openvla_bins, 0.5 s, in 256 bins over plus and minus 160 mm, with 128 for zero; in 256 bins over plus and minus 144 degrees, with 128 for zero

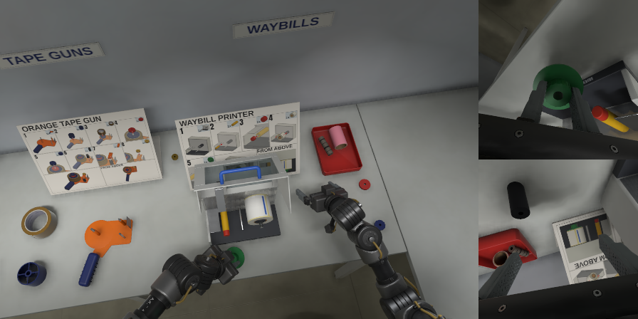R 258 100 1248, -27 -28 92, -96 19 -22, 110. L -23 325 1197, 37 8 92, -64 -70 32, 33. Camera 1293, -2 -43 -90

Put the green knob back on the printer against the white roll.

128 128 128 128 128 128 255 157 110 121 128 140 80 53
